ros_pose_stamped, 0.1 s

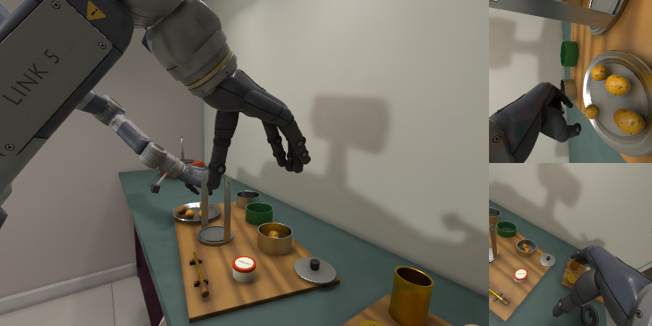R 517 -197 291, 11 21 -97, 95 26 16, 96, tips 15 -12 123, 21 106 124, 4 106 125, -13 107 122, -28 104 102. L 487 363 82, 33 61 -72, -89 45 -4, 22, tips 15 -21 124, 15 -72 126, 6 -44 74, -10 -40 66, -22 -39 59. Base. Camera 427 -509 360, 24 95 -18, 97 -24 2
right_pose: {position: {x: 0.5166, y: -0.1975, z: 0.2909}, orientation: {x: -0.596, y: -0.794, z: -0.116, w: 0.019}}
right_gripper: {position: 0.0960}
right_thumb: {thumb_x: 0.0149, thumb_y: -0.0120, thumb_z: 0.1231}
right_index: {index_x: 0.0211, index_y: 0.1056, index_z: 0.1242}
right_middle: {middle_x: 0.0039, middle_y: 0.1063, middle_z: 0.1253}
right_ring: {ring_x: -0.0126, ring_y: 0.1067, ring_z: 0.1216}
right_little: {little_x: -0.0282, little_y: 0.1044, little_z: 0.1022}
left_pose: {position: {x: 0.4869, y: 0.3628, z: 0.0818}, orientation: {x: -0.493, y: 0.786, z: 0.182, w: 0.325}}
left_gripper: {position: 0.0218}
left_thumb: {thumb_x: 0.0151, thumb_y: -0.0212, thumb_z: 0.1245}
left_index: {index_x: 0.0152, index_y: -0.0721, index_z: 0.1256}
left_middle: {middle_x: 0.0061, middle_y: -0.0438, middle_z: 0.0742}
left_ring: {ring_x: -0.0102, ring_y: -0.0404, ring_z: 0.0656}
left_little: {little_x: -0.0218, little_y: -0.0395, little_z: 0.0594}
base: {forward: 0.0000, left: 0.0000, turn_left: 0.000}

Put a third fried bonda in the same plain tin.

right_pose: {position: {x: 0.5162, y: -0.1973, z: 0.2912}, orientation: {x: -0.596, y: -0.794, z: -0.117, w: 0.018}}
left_pose: {position: {x: 0.4870, y: 0.3625, z: 0.0732}, orientation: {x: -0.493, y: 0.786, z: 0.182, w: 0.325}}
left_gripper: {position: 0.0251}
left_thumb: {thumb_x: 0.0151, thumb_y: -0.0182, thumb_z: 0.1245}
left_index: {index_x: 0.0152, index_y: -0.0761, index_z: 0.1256}
left_middle: {middle_x: 0.0061, middle_y: -0.0440, middle_z: 0.0744}
left_ring: {ring_x: -0.0102, ring_y: -0.0404, ring_z: 0.0652}
left_little: {little_x: -0.0213, little_y: -0.0395, little_z: 0.0592}
base: {forward: -0.0001, left: -0.0003, turn_left: 0.000}
